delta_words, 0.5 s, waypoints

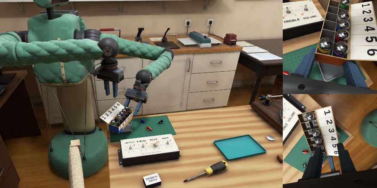R -133 445 794, -1 100 0, -90 -1 43, 29. L -56 578 836, -34 60 -72, -90 0 43, 51. Camera 677, 0 49 87, 100 0 0

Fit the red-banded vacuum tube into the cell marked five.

R left 56 up 16 near 19 tipaway 0 L right 0 tipaway 0 close 8
